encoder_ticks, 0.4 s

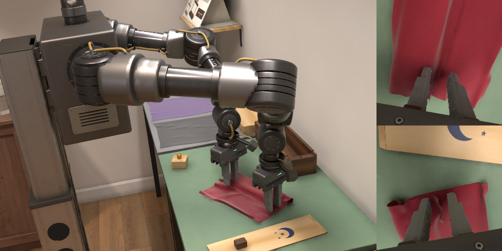R joints 88 33 -123 102 -57 -8 44, 479 -268 28, 0 0 -100, -92 -38 0, 24. L joints 81 -18 -112 77 -69 -4 121, 414 -103 37, 0 0 -100, -90 -43 0, 23. Torso joints 785. Base. Camera 41 -1227 749, 20 89 -40, 96 -27 -10
3052,2426,648,3206,1402,1960,2548,24,2974,1841,772,2919,1259,2007,3429,23,785,0,0,2048

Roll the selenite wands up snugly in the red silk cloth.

3088,2452,659,3290,1368,1952,2589,24,2989,1841,807,3003,1222,1989,3506,23,785,0,0,2048
